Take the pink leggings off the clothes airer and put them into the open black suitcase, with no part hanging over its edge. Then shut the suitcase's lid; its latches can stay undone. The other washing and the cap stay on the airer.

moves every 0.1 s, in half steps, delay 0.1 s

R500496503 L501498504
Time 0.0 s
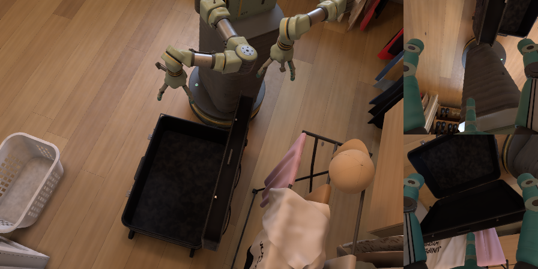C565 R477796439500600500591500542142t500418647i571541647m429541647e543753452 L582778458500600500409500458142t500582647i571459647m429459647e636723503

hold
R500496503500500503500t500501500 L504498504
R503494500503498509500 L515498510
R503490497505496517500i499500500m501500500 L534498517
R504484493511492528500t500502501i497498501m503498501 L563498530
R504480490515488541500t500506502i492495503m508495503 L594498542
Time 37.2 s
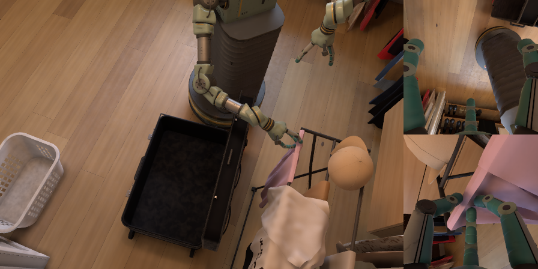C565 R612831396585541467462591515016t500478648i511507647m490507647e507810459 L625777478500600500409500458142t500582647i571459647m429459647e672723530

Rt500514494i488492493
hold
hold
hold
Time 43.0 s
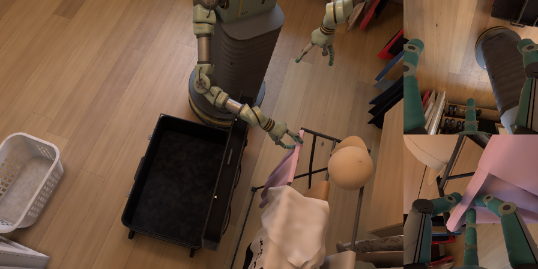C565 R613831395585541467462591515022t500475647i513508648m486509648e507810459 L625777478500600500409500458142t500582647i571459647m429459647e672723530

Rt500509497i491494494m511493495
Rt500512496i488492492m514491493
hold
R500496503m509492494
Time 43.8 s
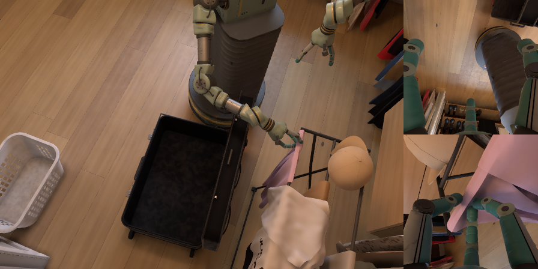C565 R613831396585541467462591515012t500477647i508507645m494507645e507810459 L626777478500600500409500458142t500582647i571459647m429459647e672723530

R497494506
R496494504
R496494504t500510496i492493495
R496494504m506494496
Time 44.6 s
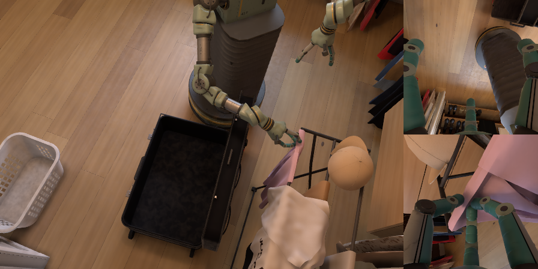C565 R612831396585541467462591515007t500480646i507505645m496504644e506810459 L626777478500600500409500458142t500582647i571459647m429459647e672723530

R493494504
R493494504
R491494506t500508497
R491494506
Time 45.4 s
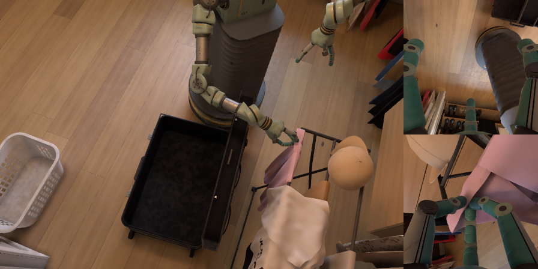C565 R609830397585541467462591515002t500485645i506503645m495502644e503810459 L626777478500600500409500458142t500582647i571459647m429459647e672723530

hold
hold
hold
hold
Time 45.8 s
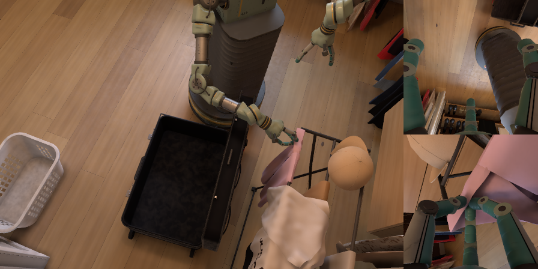C565 R609830397585541467462591515002t500485645i506502645m495502644e502810459 L626777478500600500409500458142t500582647i571459647m429459647e672723530

hold
hold
hold
hold
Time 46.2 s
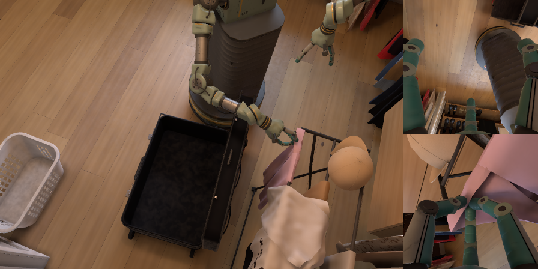C565 R609830397585541467462591515002t500485645i506502645m495502644e502810459 L626777478500600500409500458142t500582647i571459647m429459647e672723530

hold
hold
hold
hold
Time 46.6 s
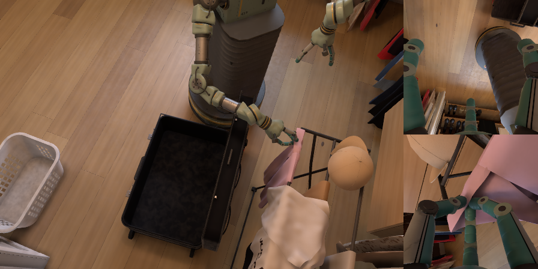C565 R609830397585541467462591515002t500485645i506502645m495502644e502810459 L626777478500600500409500458142t500582647i571459647m429459647e672723530

hold
hold
hold
hold
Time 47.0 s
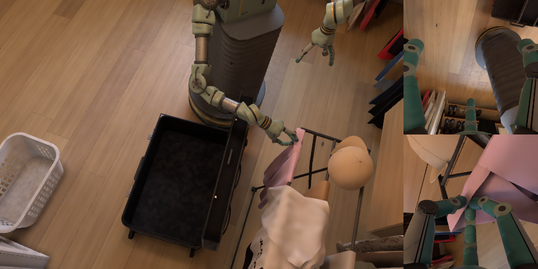C565 R609830397585541467462591515002t500485645i506502645m495502644e502810459 L626777478500600500409500458142t500582647i571459647m429459647e672723530

hold
hold
hold
hold
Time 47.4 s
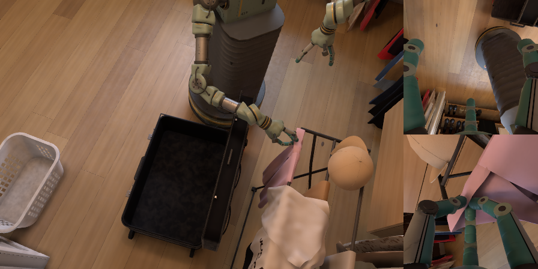C565 R609830397585541467462591515002t500485645i506502645m495502644e502810459 L626777478500600500409500458142t500582647i571459647m429459647e672723530

hold
hold
hold
hold
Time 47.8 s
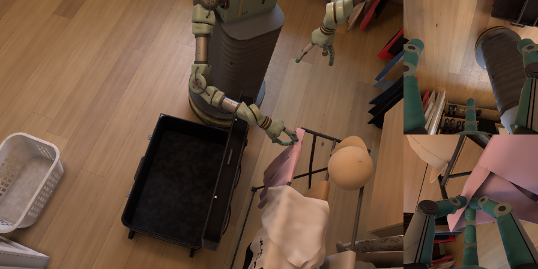C565 R609830397585541467462591515002t500485645i506502645m495502644e502810459 L626777478500600500409500458142t500582647i571459647m429459647e672723530

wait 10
R499494501t500507497i489495493m510495494
R499488501t500512494i483491488m517491489
R499470501500502500500t500515492i480490485m519490486
R499444504499506499500
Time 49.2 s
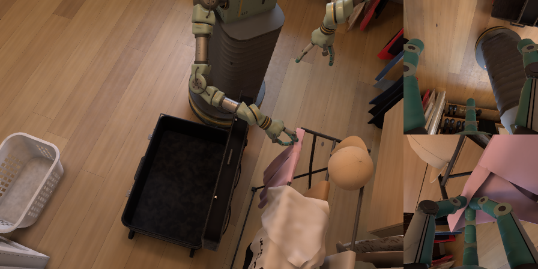C565 R609829397585541467462591515001t500485645i506502645m495502644e502810459 L626777478500600500409500458142t500582647i571459647m429459647e672723530

R499408504499510499500i480490485m519490486
R497374506499512499500
R497346506497514497500
R494330506497516497500
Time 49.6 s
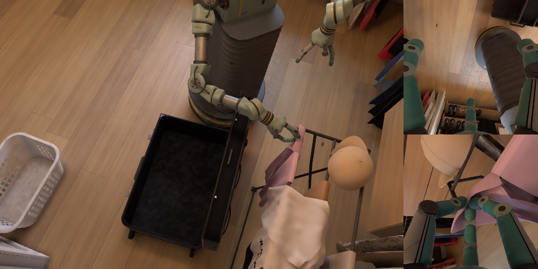C565 R609817397584540463463592516001t500486645i506502645m495502644e501806457 L626778478500600500409500458142t500582647i571459647m429459647e672723530

R494322506497518497500
R494320506497518497500
R496318507497518497500
R496318507499518499500
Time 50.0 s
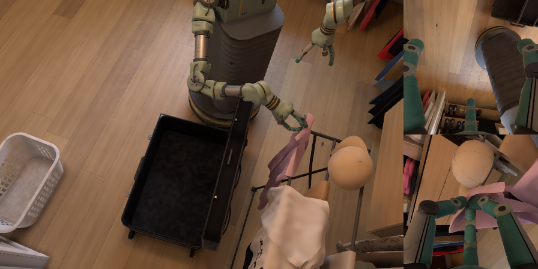C565 R608789397580538455466592518001t500486645i505502645m495502644e502795451 L626777478500600500409500458142t500582647i571459647m429459647e672723530

R493318507499518499500
R490318507497518497500
R487320510497518497500
R484320510497518497500
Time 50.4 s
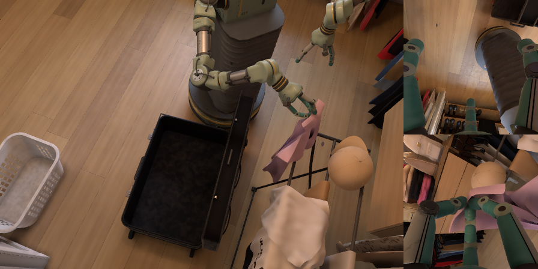C565 R607760397576537446469593521001t500486645i505502645m495502644e505776445 L626778478500600500409500458142t500582647i571459647m429459647e672723530

R481318510499518496500e516362496
R477318511496516496500e507350504
R473322512493516493500e498358513
R466324514487516490500e498374518
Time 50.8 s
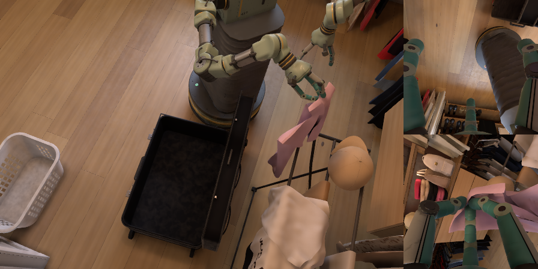C565 R604731398571535439474594523001t500486645i505502645m495502644e508754444 L626778478500600500409500458142t500582647i571459647m429459647e672723530

R462330515483516486500e491392523
R457332516478516480500e487410524
R450334515473516476500e483426522
R443338516471514476500e474430525
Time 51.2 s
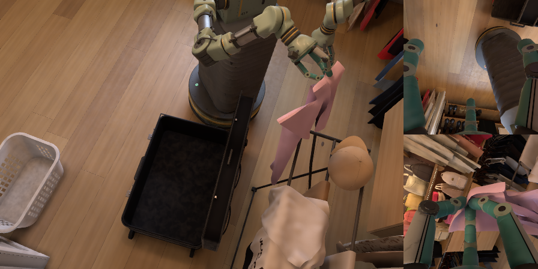C565 R598702400567525430482597517001t500486645i505502645m495502644e506734447 L626778478500600500409500458142t500582647i571459647m429459647e672723530

R433338515469514474500e470438524
R425338515469514474500
R415342513469514474500
R405350512469516477500e461454526
